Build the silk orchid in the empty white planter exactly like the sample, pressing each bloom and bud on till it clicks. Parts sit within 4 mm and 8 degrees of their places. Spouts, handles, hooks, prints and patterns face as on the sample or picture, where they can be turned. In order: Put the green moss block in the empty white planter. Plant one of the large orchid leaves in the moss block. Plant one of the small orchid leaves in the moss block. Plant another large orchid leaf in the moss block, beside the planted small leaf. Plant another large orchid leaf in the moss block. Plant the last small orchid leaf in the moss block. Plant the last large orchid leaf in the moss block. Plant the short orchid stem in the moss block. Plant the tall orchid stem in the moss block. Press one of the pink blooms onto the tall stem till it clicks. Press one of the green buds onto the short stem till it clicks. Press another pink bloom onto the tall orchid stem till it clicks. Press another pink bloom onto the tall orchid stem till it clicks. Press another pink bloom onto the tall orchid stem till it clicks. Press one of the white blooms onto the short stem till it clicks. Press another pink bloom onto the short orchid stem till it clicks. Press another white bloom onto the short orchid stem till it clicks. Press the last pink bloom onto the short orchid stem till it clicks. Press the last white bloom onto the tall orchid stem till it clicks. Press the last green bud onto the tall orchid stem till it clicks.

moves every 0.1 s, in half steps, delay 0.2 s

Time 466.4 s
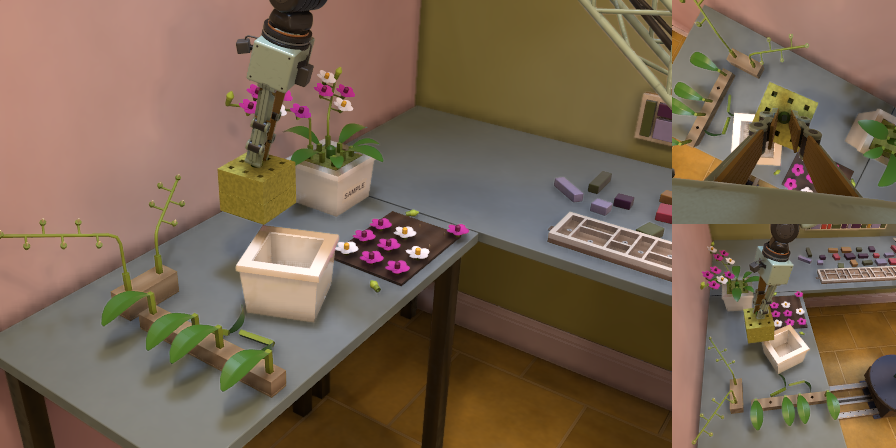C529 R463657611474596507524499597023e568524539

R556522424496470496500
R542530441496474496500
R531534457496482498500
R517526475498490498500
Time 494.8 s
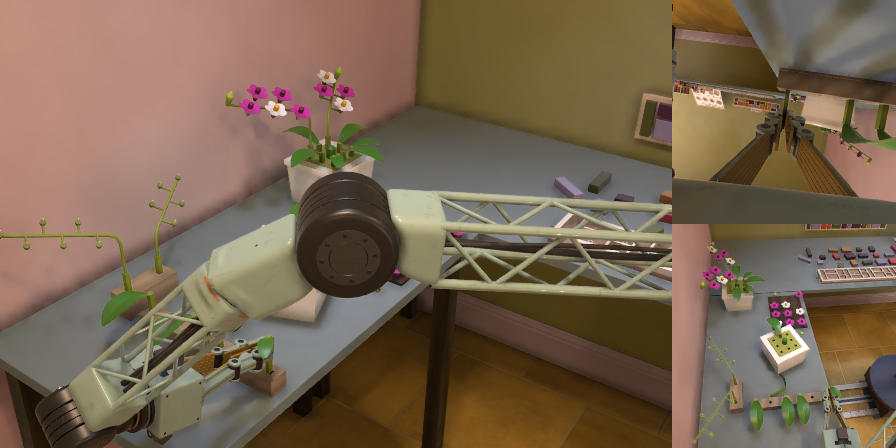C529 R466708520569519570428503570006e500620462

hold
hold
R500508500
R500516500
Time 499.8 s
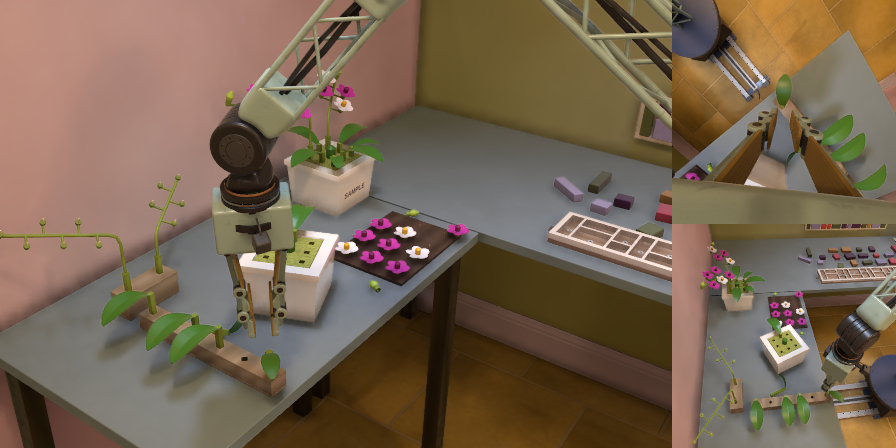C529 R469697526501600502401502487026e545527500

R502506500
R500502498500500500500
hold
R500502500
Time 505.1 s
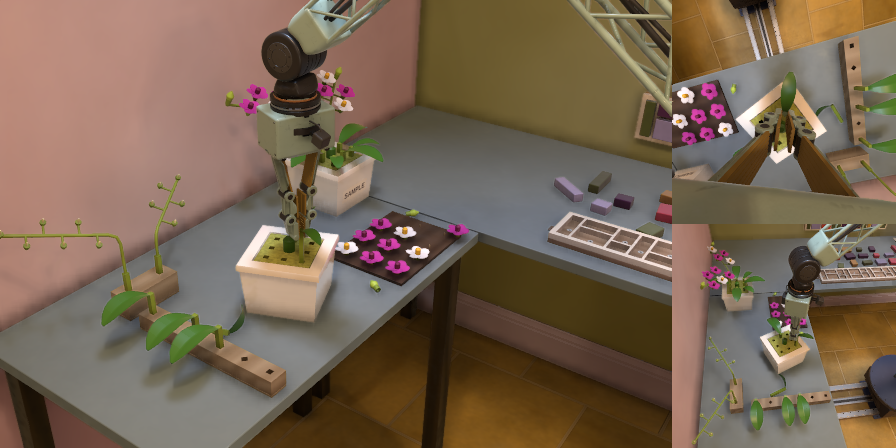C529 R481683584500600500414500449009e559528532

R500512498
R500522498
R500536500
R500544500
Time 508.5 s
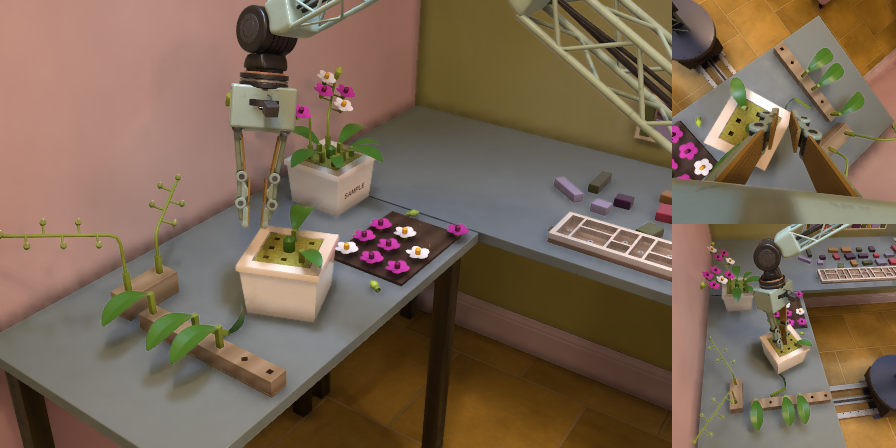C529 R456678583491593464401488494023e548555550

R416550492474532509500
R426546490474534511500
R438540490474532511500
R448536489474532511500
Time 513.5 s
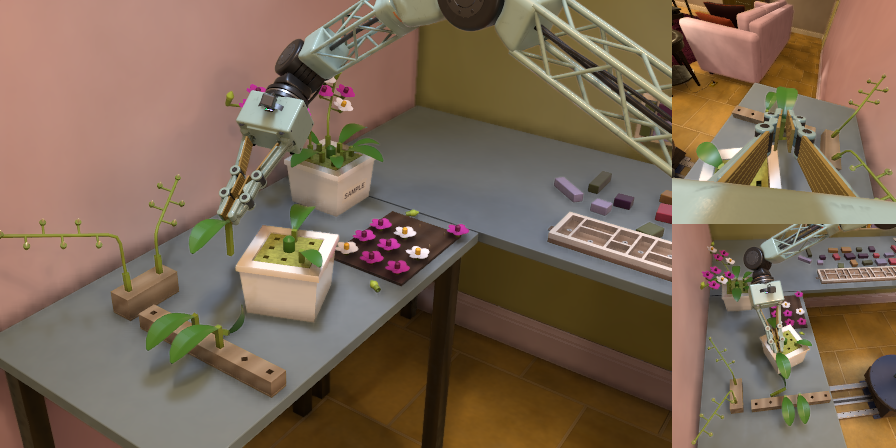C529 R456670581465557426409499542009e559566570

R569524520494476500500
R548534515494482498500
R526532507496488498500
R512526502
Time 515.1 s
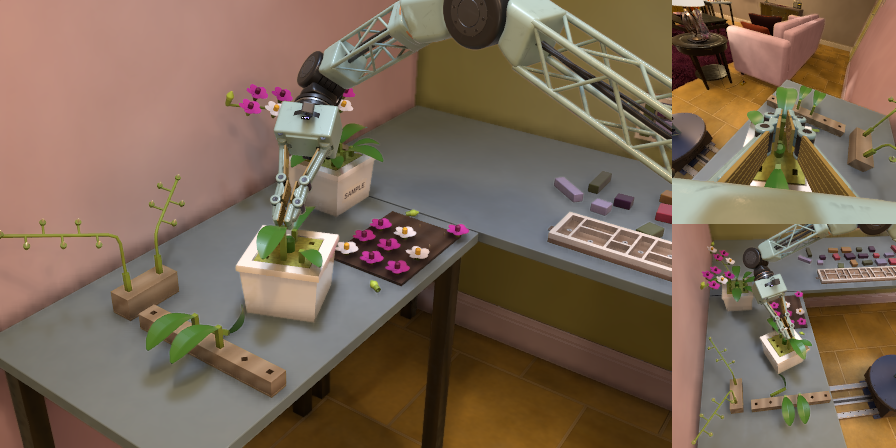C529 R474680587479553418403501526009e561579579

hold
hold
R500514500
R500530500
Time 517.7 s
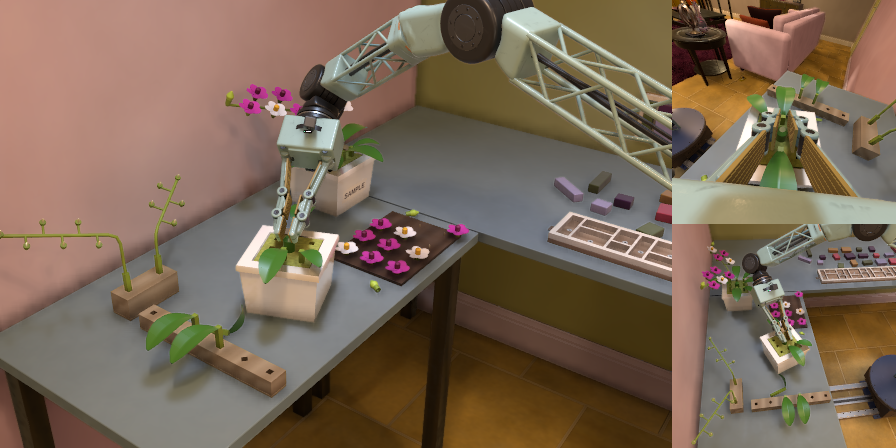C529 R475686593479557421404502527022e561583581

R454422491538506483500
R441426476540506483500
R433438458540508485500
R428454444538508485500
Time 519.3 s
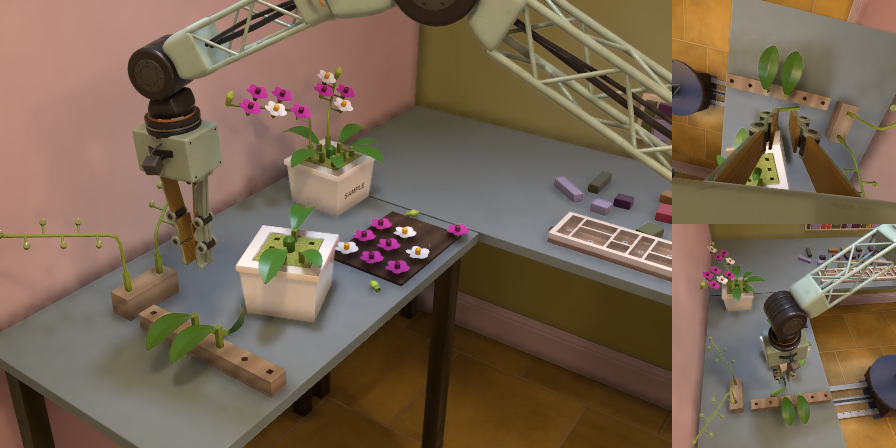C529 R435684554510599506416505554022e529553512

R493560478532508485500
R498556486528506487500
R502542494520504491500
R502528500
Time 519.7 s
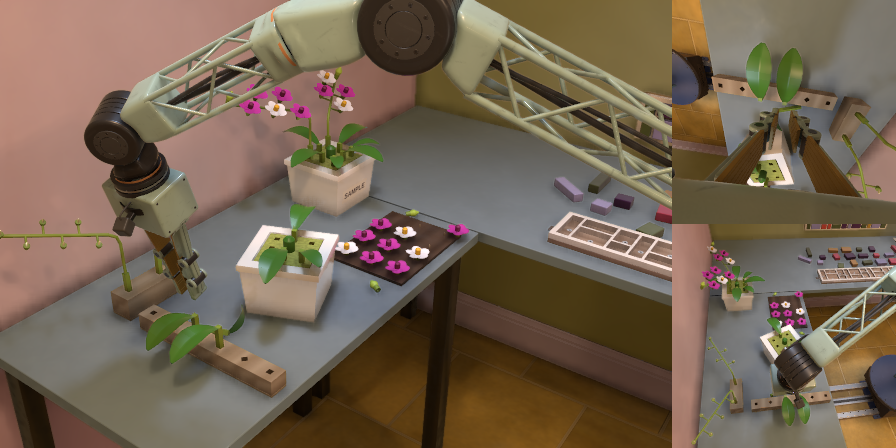C529 R433695549521594526420502559022e519566500

R504512502504500498500
R502504500
hold
hold
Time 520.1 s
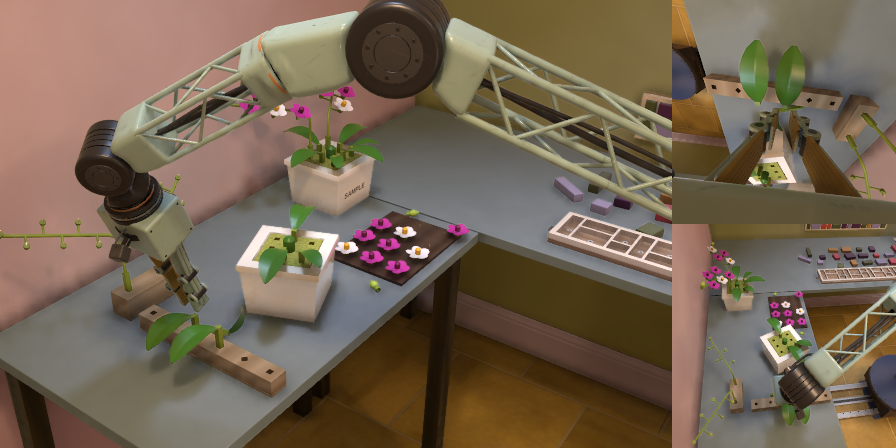C529 R434699548524592530420501560022e517569498

R504510504500500502500
R506520508
R508528512
R508530512
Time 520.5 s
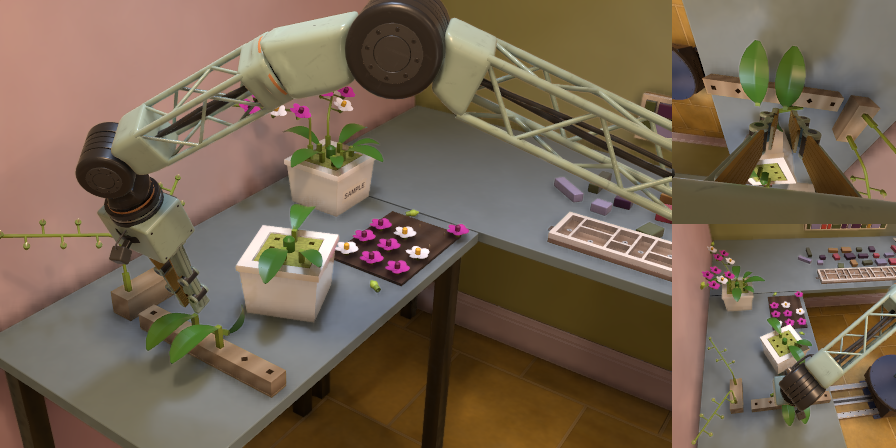C529 R434701549523592531420500560022e517569499

R506524510500498502500
R504516506
hold
hold
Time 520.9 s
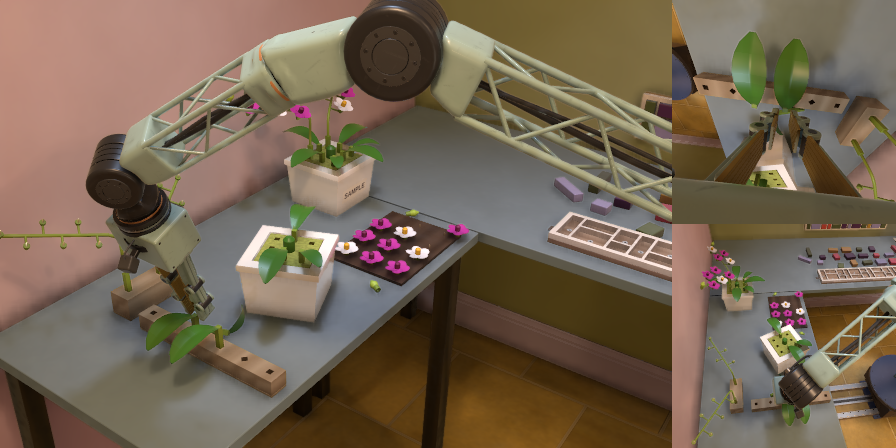C529 R435706551522593531420499559022e517570500

hold
R500500500500500500478
hold
hold
hold
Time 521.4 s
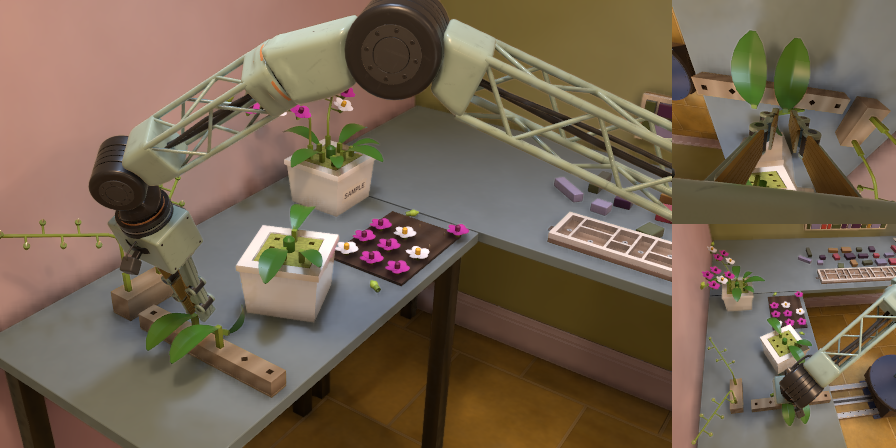C529 R436706551522593531420499559021e517570500

hold
hold
hold
hold
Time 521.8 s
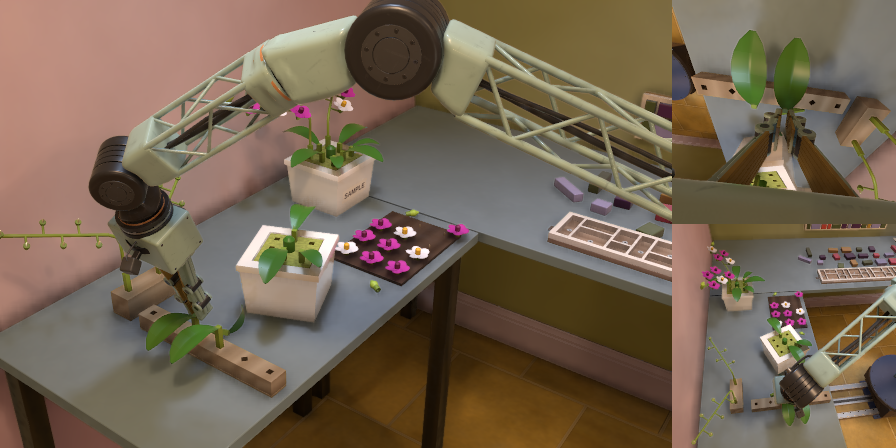C529 R436706551522593531420499559009e517570500

R500486500
R500472500
R500454500
R500450502500502500500
R504454506498510500500
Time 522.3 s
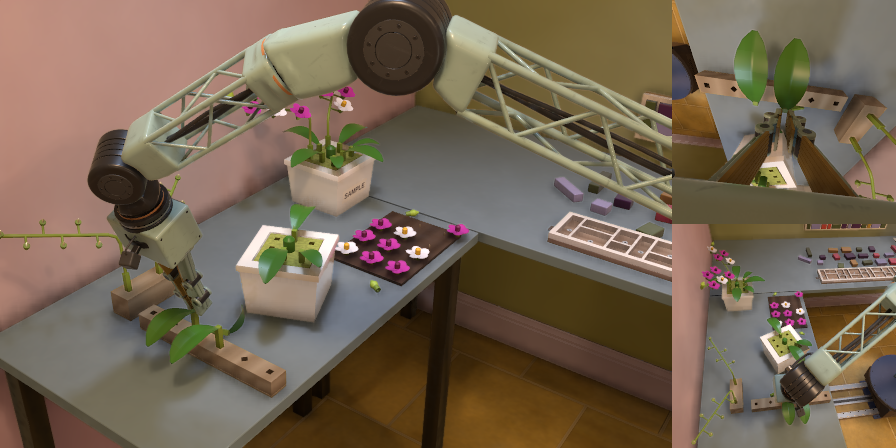C529 R436701551522593531419499559009e518567500

R510460514498520502500
R523454531496530502500
R535440547496536500500
R546428559496538500500
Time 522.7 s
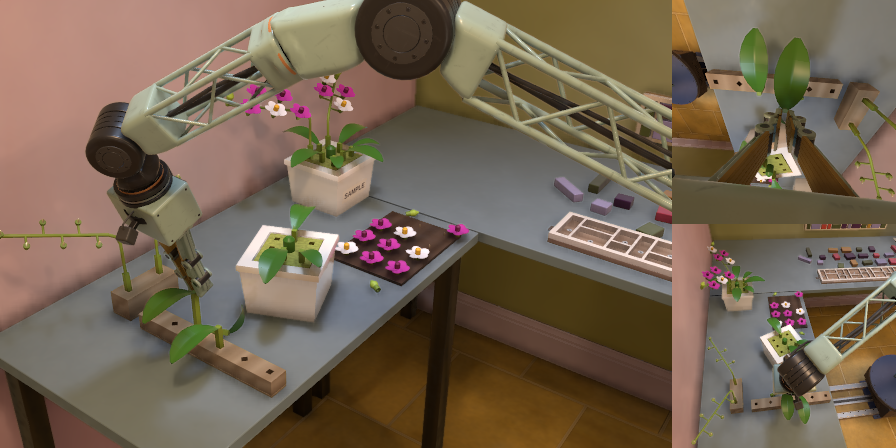C529 R438692554524593528427498569009e521563503

R552428565498538498500
R554430566498540498500
R554440568498540496500
R552452567500540496500
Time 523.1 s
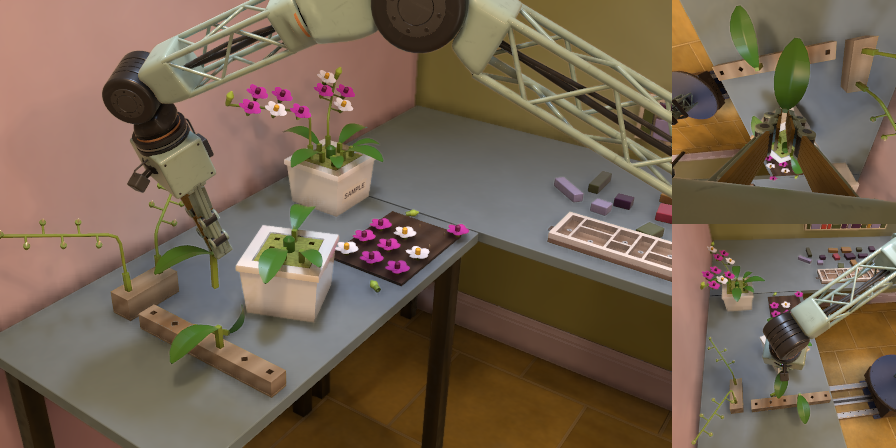C529 R448677567529594518448499586009e528557513

R550460565500538496500
R546474559500538496500
R542484555500538498500
R537498547500540498500
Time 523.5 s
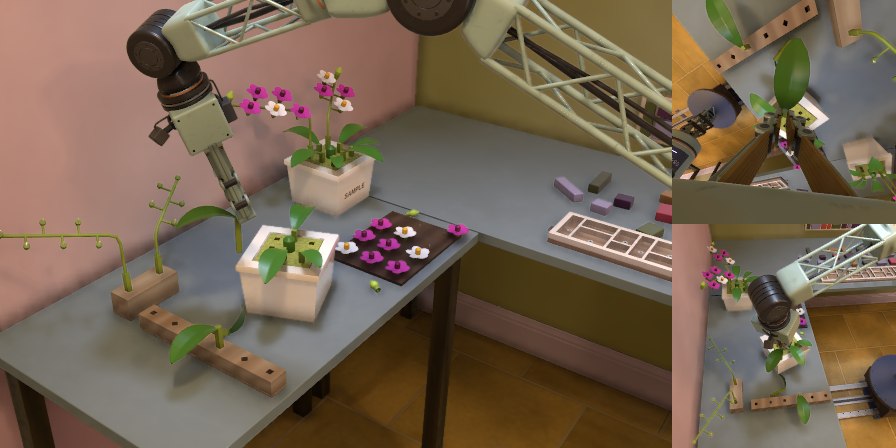C529 R458668580533594509474500596009e532556524

R535504543502540498500
R531514537500538498500
R527520533500538500500
R523528529500536500500
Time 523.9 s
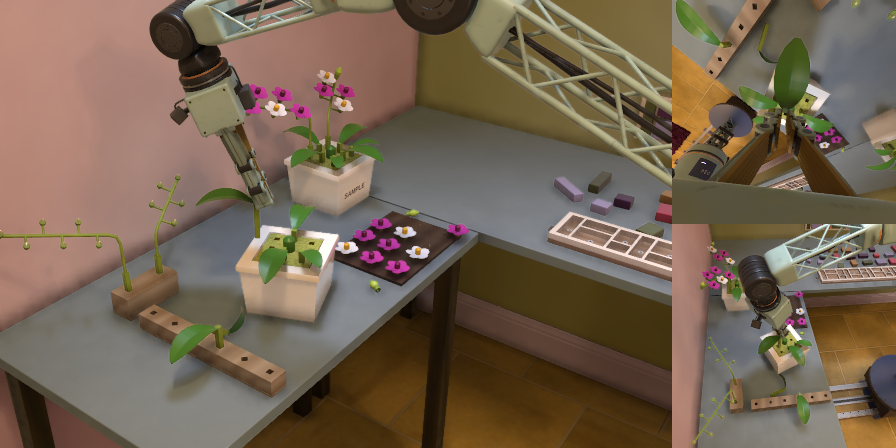C529 R465668589535594499502500600009e535560534

R519532523500532500500
R510530516500520498500
R506524508
R502512502500502500500
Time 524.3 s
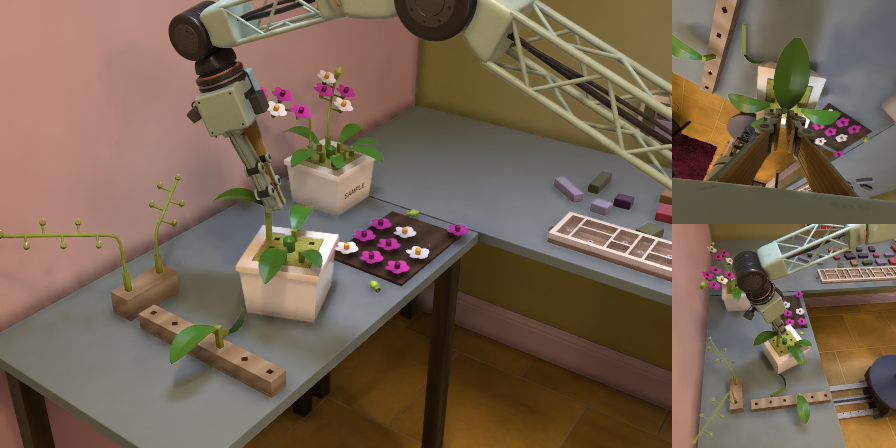C529 R469674594534593491524500597009e537564541

hold
hold
hold
R498508500
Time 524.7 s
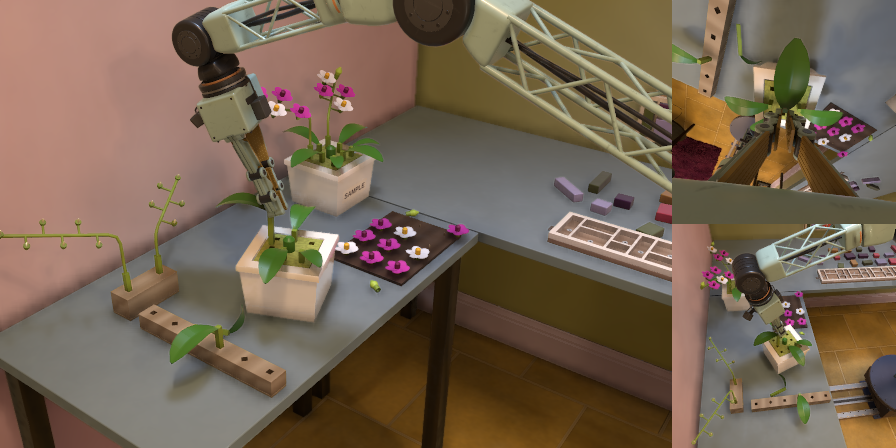C529 R469676594534593491525500597009e537565542

R498516500500498498500
R498520500
R500518500
hold
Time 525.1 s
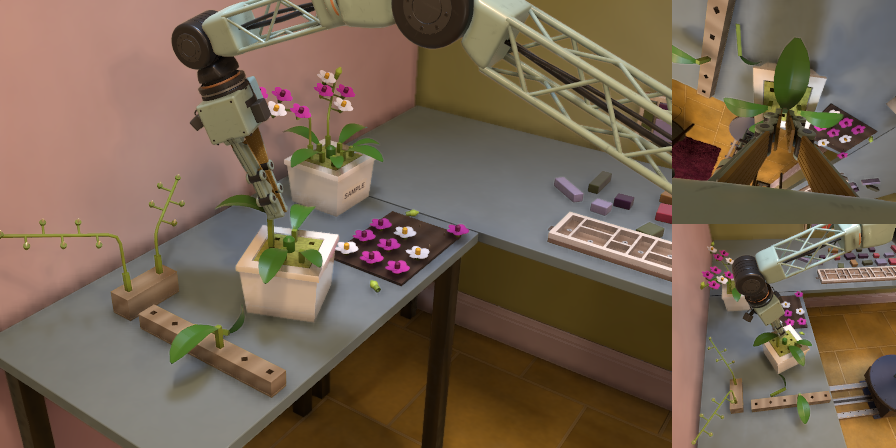C529 R469678594535593491524500597009e536567542

R500506500
R500500500500500500500
hold
R500502500
R500514500
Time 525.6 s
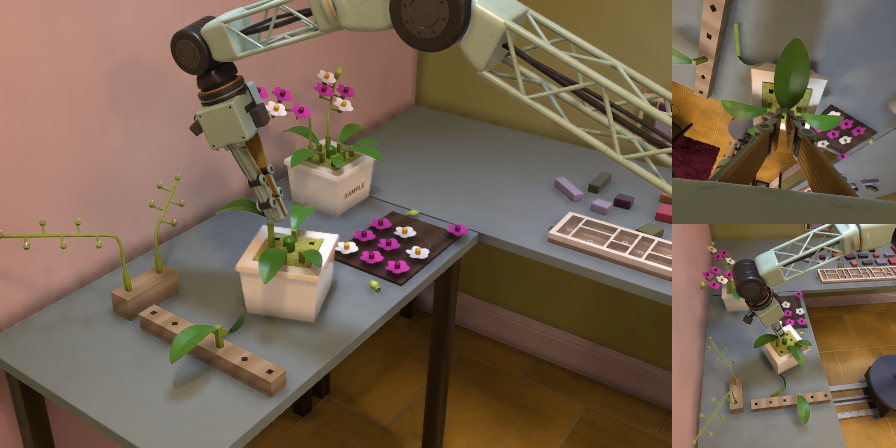C529 R469680594536593492524500597009e535568542

R500528500
R500544500
R500546500
R500538500
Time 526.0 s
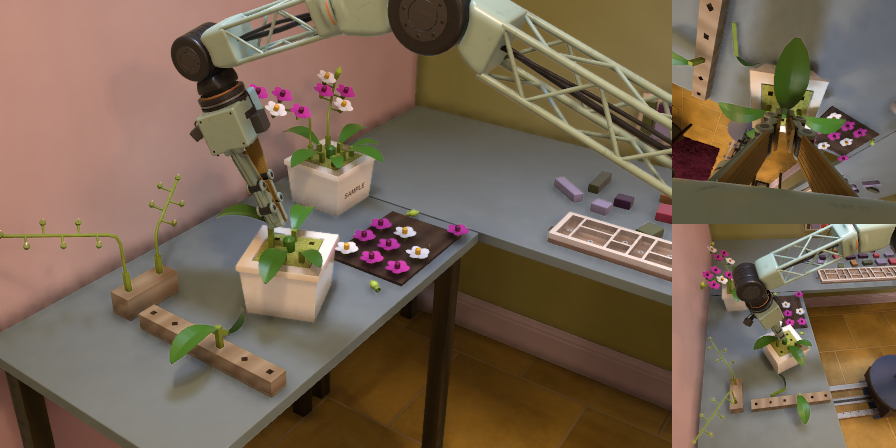C529 R469685594536593492524500597009e534570542

R500524500
R500512500
hold
hold
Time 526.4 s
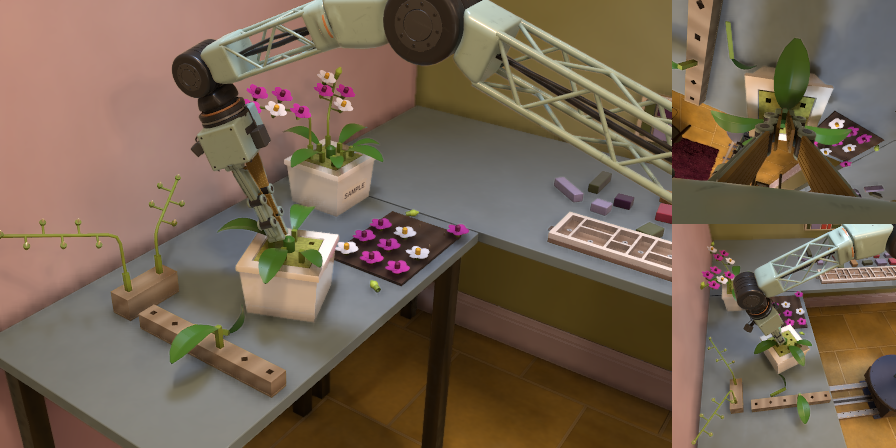C529 R469691594536593492524500597009e534573543

R500500500500500500510
R500500500500500500507
hold
hold
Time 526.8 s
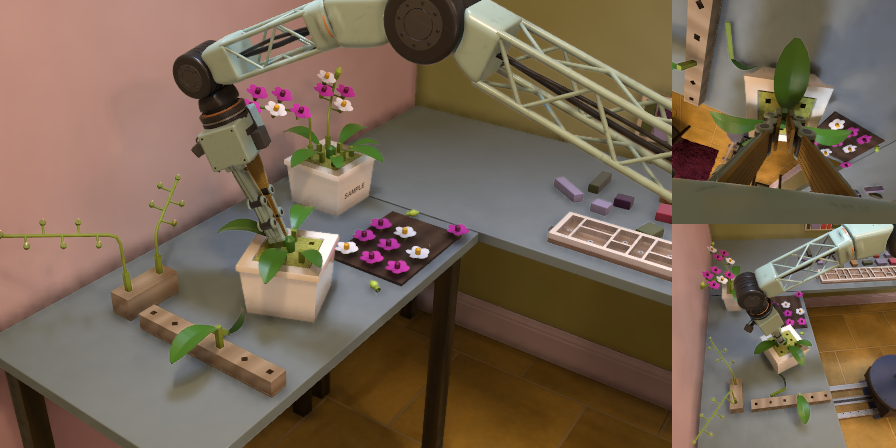C529 R469691594536593492524500597019e534572543

hold
hold
R496488500
R490476502500500500504
R486462502500500502500
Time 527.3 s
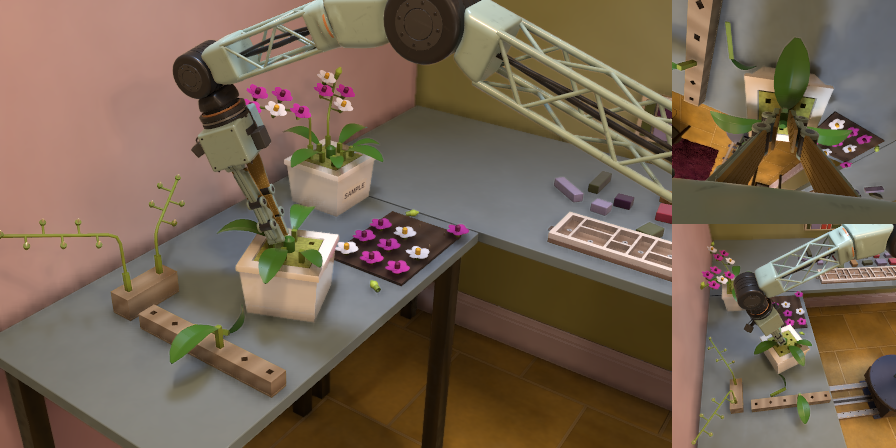C529 R469690594536593492524500597016e534572543

R482460501500500504500
R472460485502500510500
R461464465504502516500
R450464441507502524500
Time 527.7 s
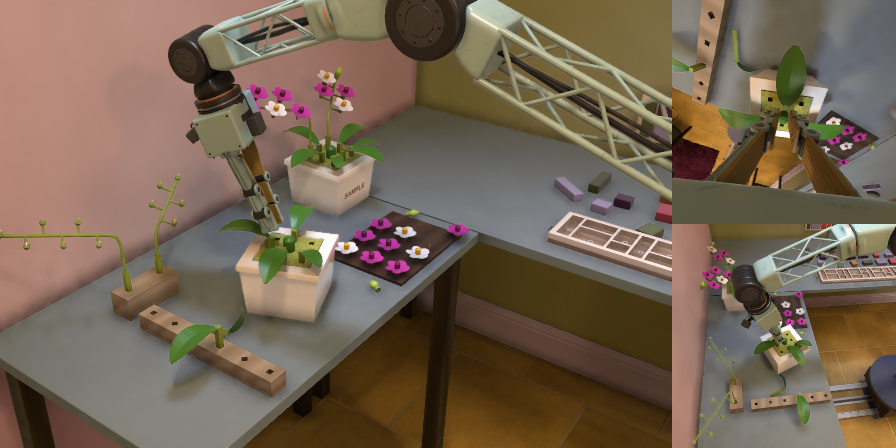C529 R465682594532594492524500597020e534569541

R444470430509502528500
R448496423509502532500
R452528425509502534500
R466560437507502532500
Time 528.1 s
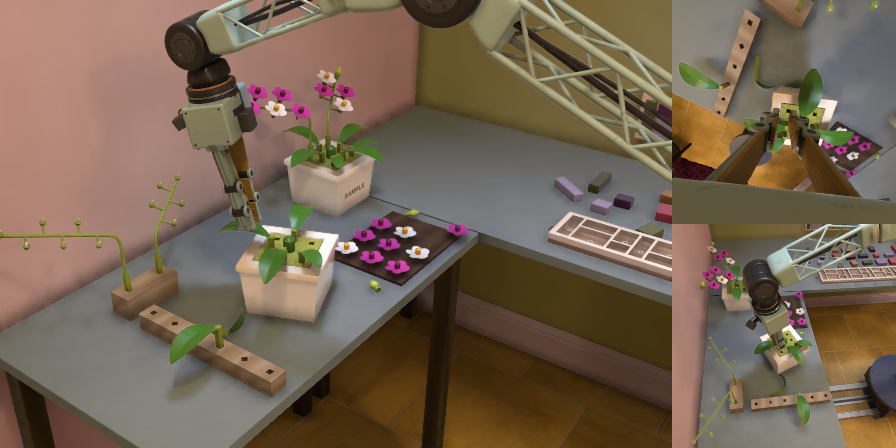C529 R454678580516599497525499597020e538552530

R472582447505502530500
R479596457505500526500
R481598463505500524500
R483594466503500520500
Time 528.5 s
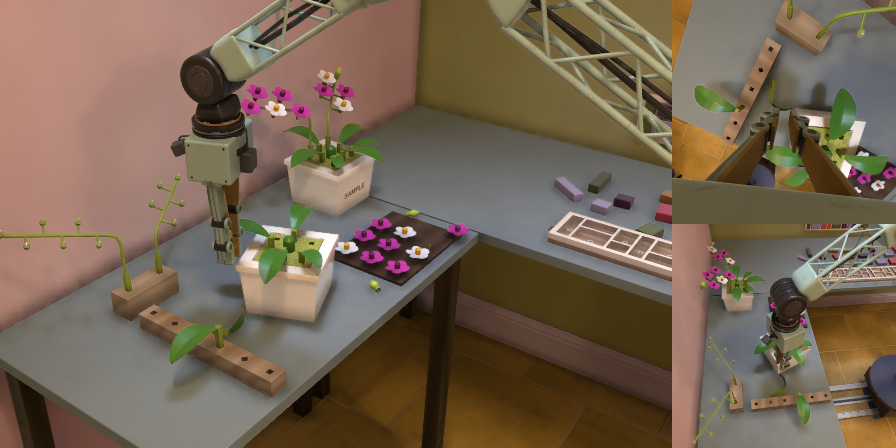C529 R448693569497600502526499596020e540545523

R487588474502502516500
R491576480502502512500
R494560486500500510500
R496538494
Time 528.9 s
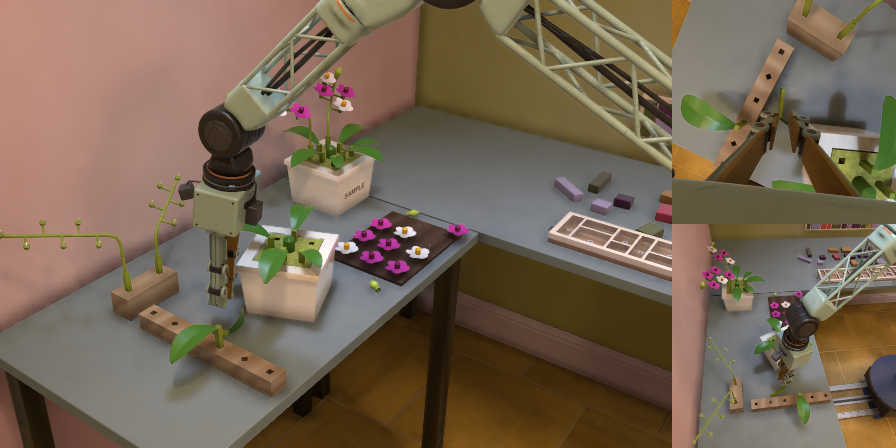C529 R445711563487599505527499596020e536548522

R498526498500500504500
R498512498
hold
hold
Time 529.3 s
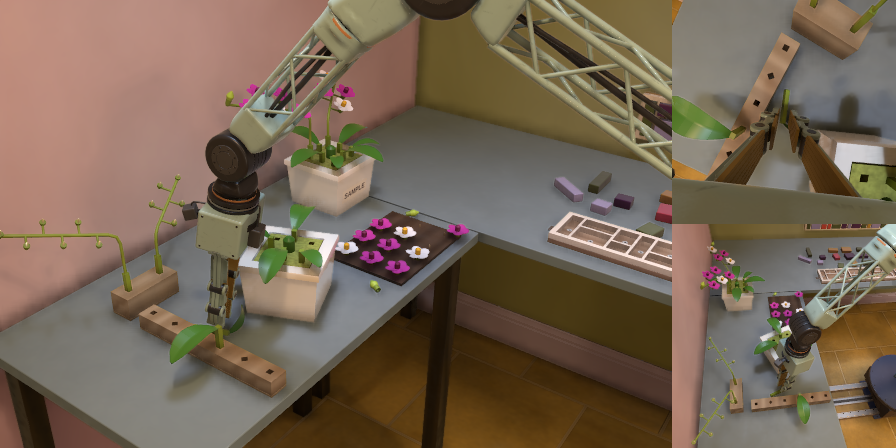C529 R444717562483598505527500596020e535551522

hold
R498508502
R498518502
R496528502
R496530502500498500500
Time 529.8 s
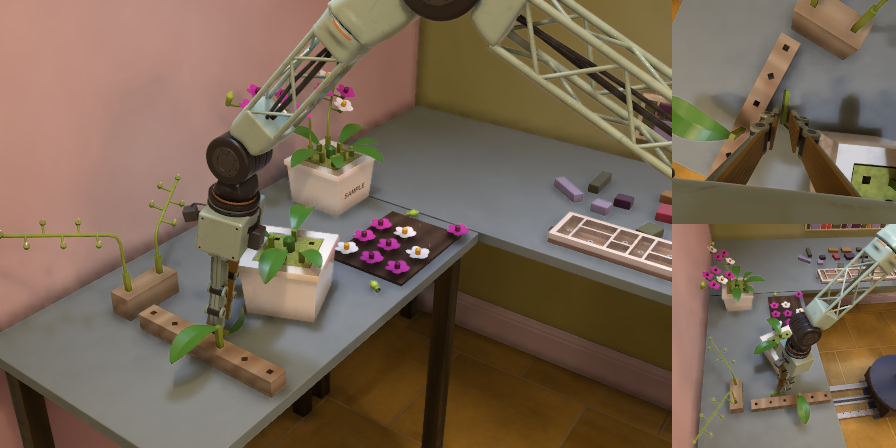C529 R444718562483598505527500596020e534552523

R496524500
R498516500
hold
R500502500
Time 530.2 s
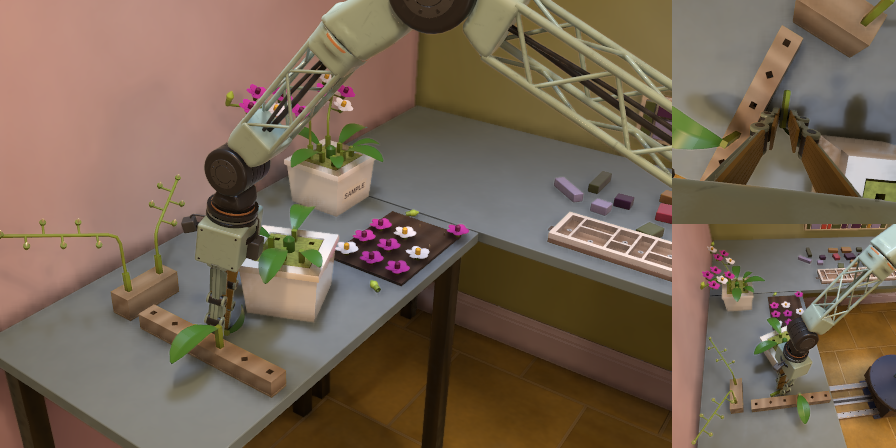C529 R443723562484599505526500597020e532556523

hold
R500500500
R500498500500500500480
hold
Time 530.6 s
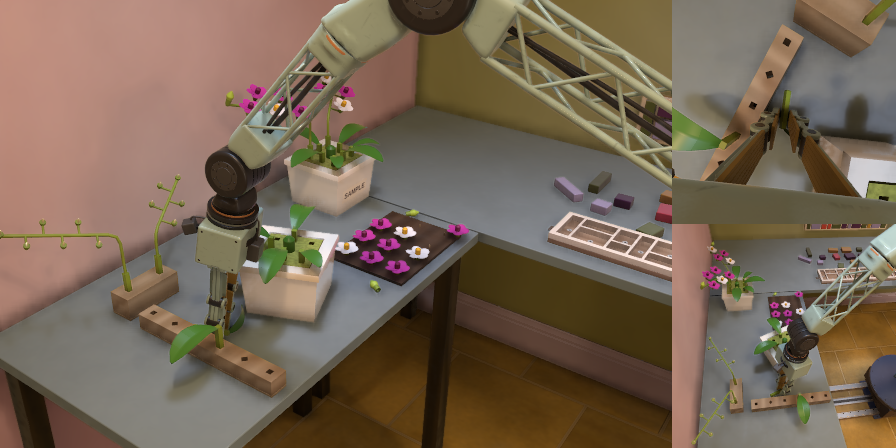C529 R443724562483598505526500596020e532556523

hold
hold
hold
hold
hold
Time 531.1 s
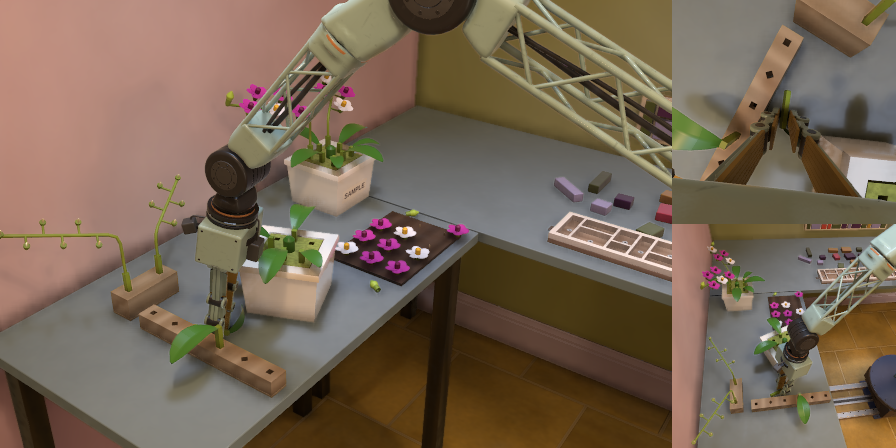C529 R443723562483599505526500596012e532556523

hold
hold
hold
hold
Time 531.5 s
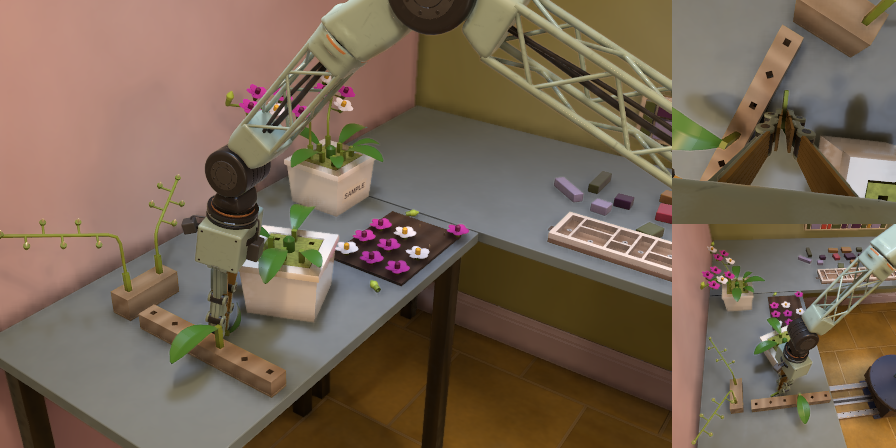C529 R443723562483599505526500596006e532556523

R500486500
R500472500
R502456496508492492500
R504452492516484484500
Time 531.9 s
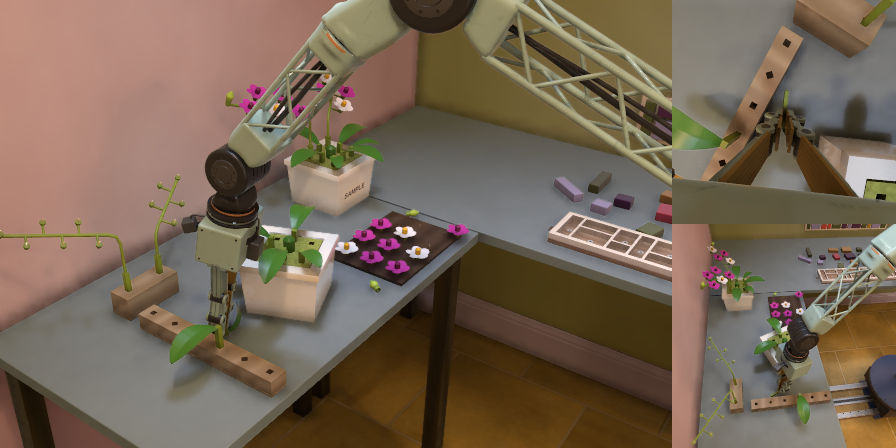C529 R443721562483598505526500596006e533554523

R508450484523480475500
R511450480527480473500
R511452474527480473500
R513452472525480471500
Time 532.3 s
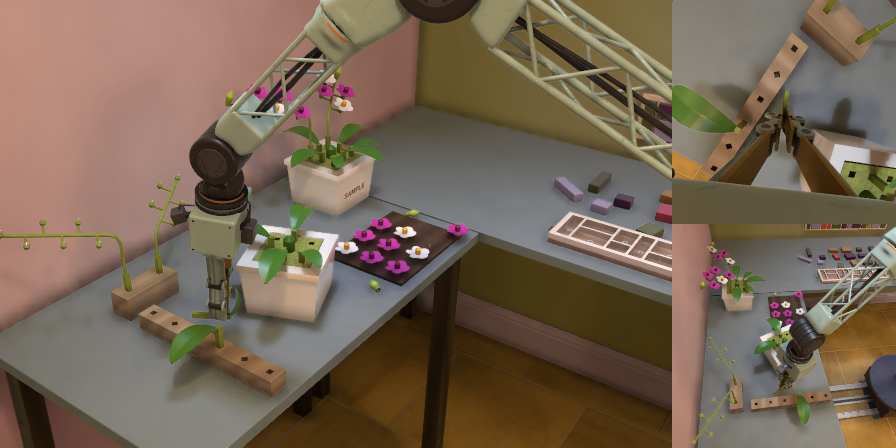C529 R444711559494599516513485598006e532549514

R517454470523480471500
R517456466523480469500
R519456461521480469500
R521458457521480467500
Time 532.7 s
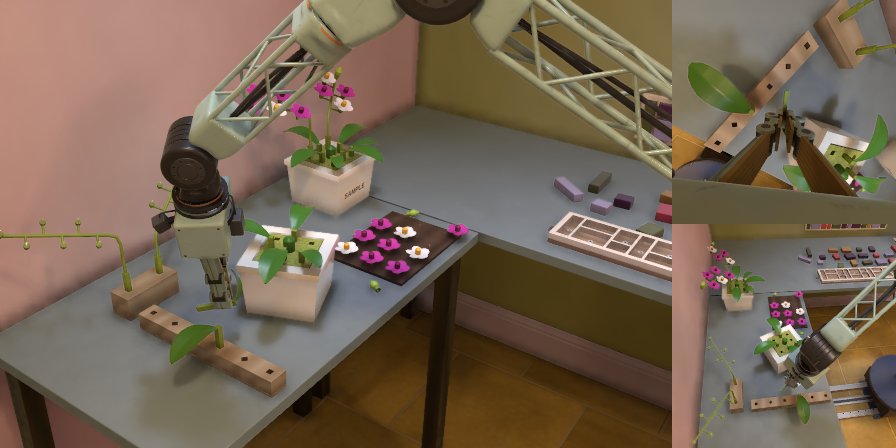C529 R448701553508595531494469595006e530547502

R525464455521480467500
R527472453521482465500
R527480453519482463500
R525488455517484464500
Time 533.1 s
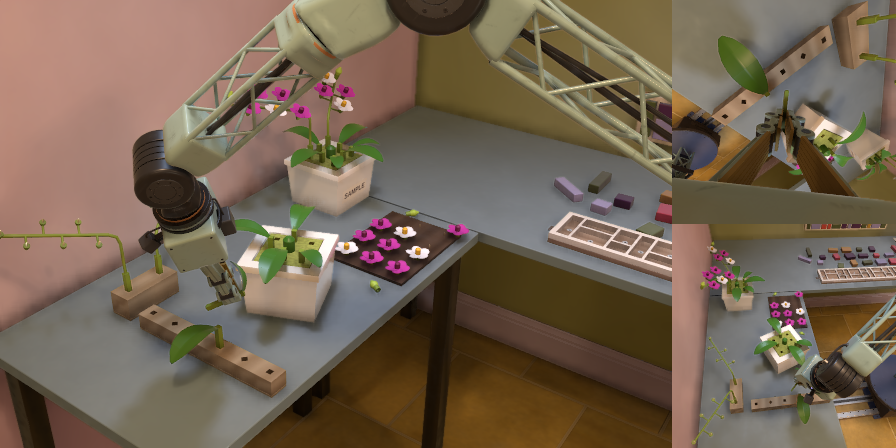C529 R452694544521587545473460588006e526548489

R523496457517484464500
R523502461517484464500
R521506465517486464500
R519510467515486462500
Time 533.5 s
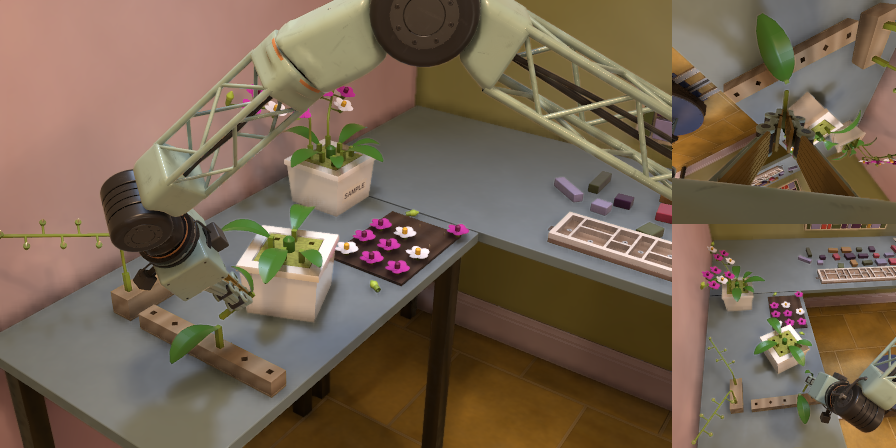C529 R457692536534575557454460579006e520555478

R517512472515488462500
R515514474515488462500
R515514474513488462500
R515516474513488460500
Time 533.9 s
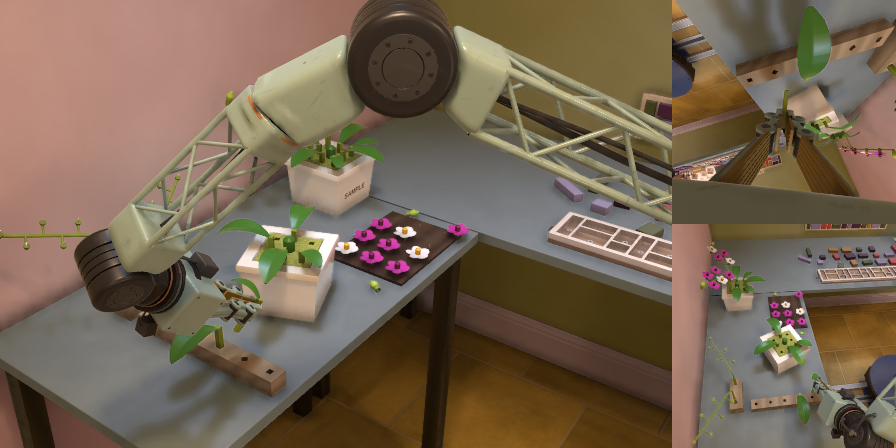C529 R461694530545559567437467571006e513568469

R515518476513490460500
R513520476513492460500
R513522476513494460500
R513524478513494460500
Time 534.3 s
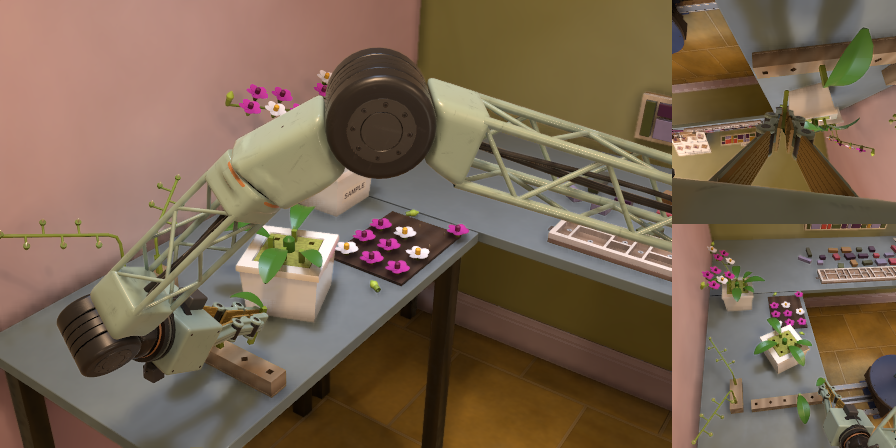C529 R463697524553541574425481564006e507584462

R513532478511494462500
R511536482509496466500
R508534488507498478500
R504524494504498488500
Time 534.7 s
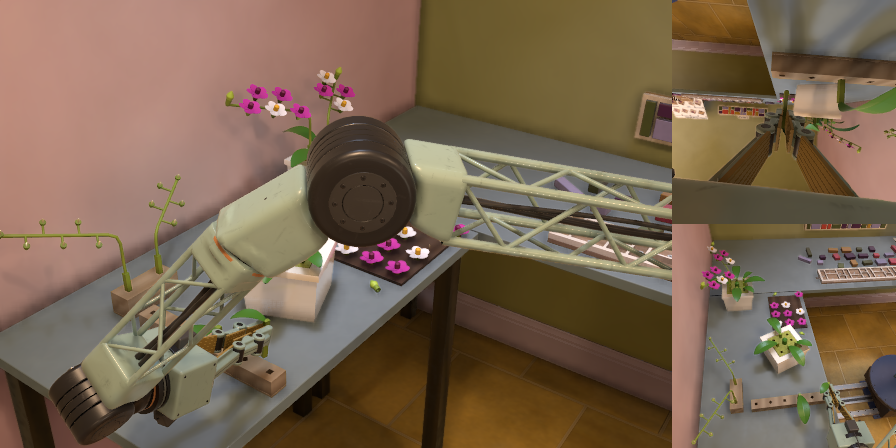C529 R466702520558522578420497560006e503603457

R502512498
hold
hold
R500500500
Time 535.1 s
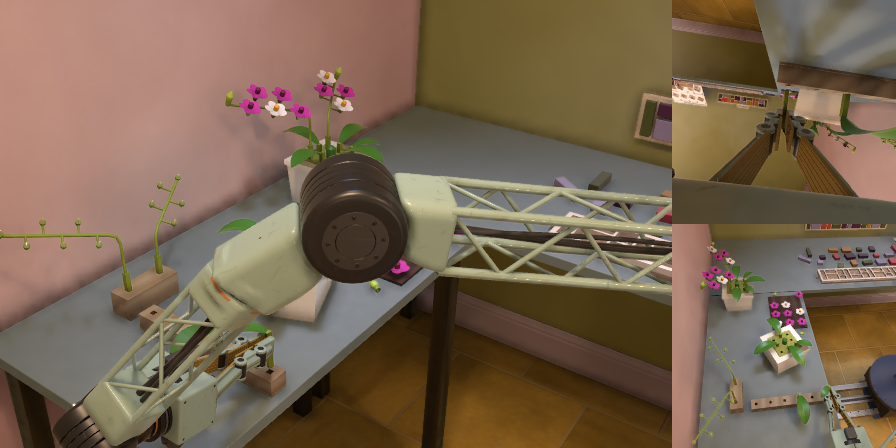C529 R466706519558517579419500559006e502609456

hold
R502502500500496500500
R504506500498490502500
R506508498498484504500
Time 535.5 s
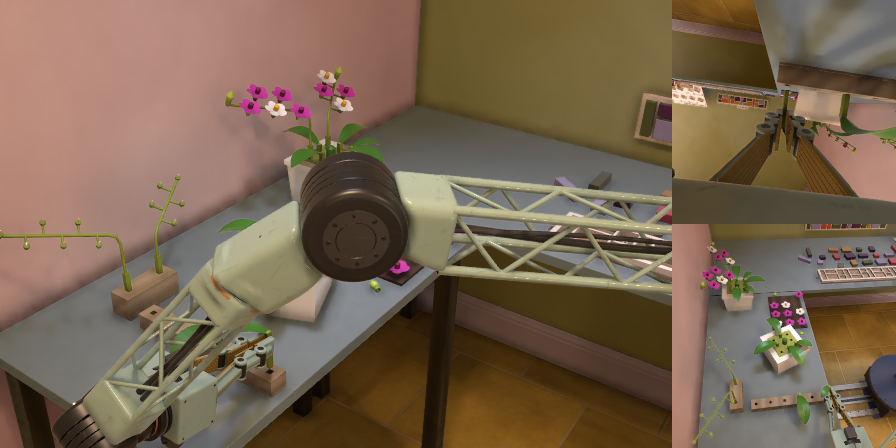C529 R466706519558518580419500559006e502608456

R508508498498482504500
R506510498498486502500
R502512500
R500516500
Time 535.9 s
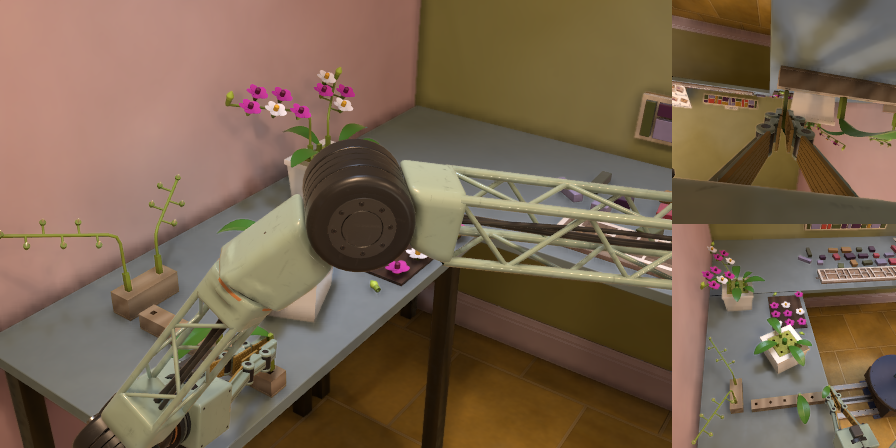C529 R468707519548519586413499549006e503602452

R500518500496500502500
hold
R500518502
hold
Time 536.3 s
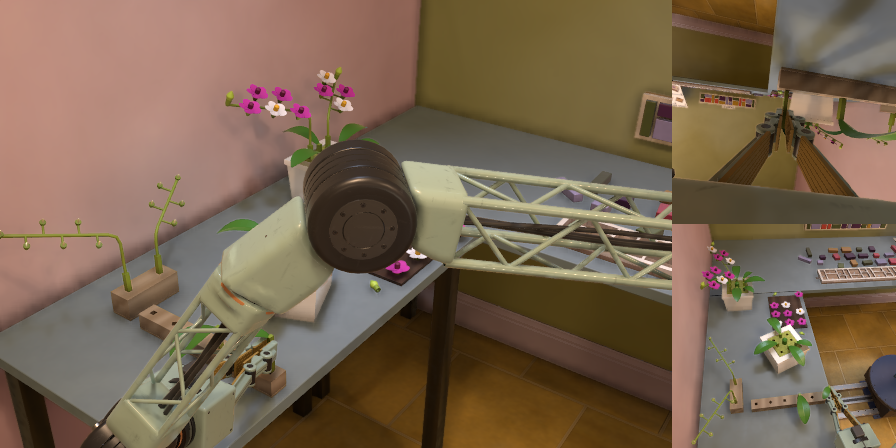C529 R468708519547517586412498548006e503603452

hold
R500512502494500502500
R500504502
R500500502
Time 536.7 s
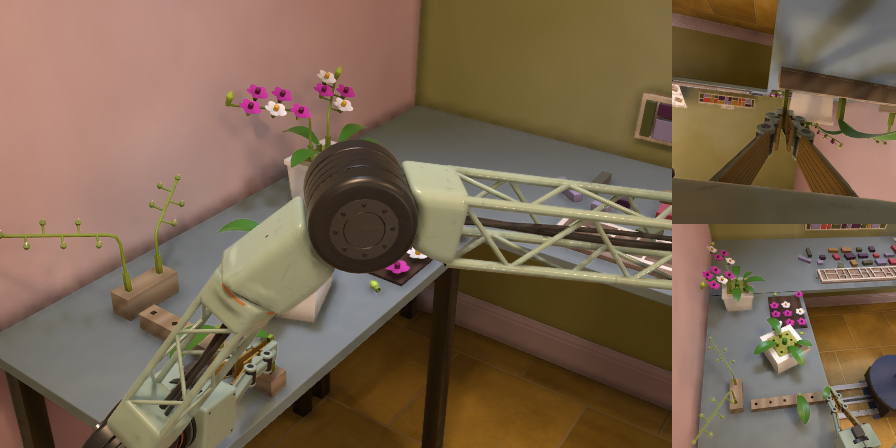C529 R468708519547518586413499548006e503603452

R500496502
R500496500
hold
hold
